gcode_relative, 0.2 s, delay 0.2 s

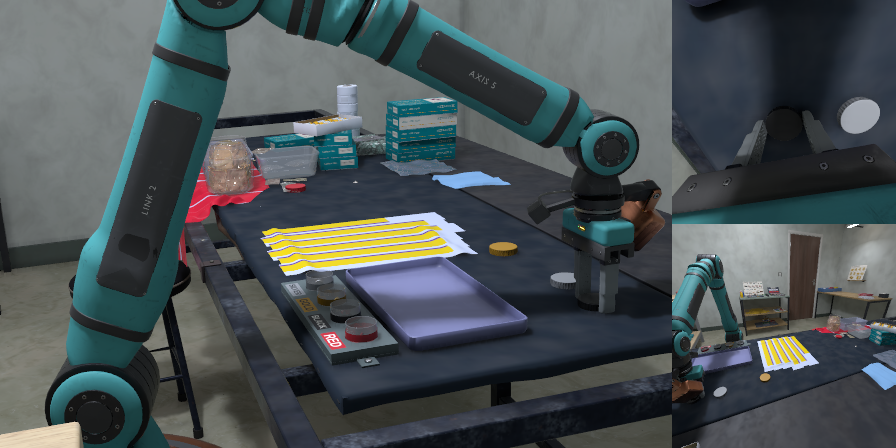R 736 -212 13, 0 0 -100, 8 100 0, 51. Camera -7 -1170 464, 33 90 -27, 93 -36 -5

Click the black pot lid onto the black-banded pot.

G91 G1 X-0.5 Y-0.3 Z12.8 A0.0 B0.0 C0.0 S36.5
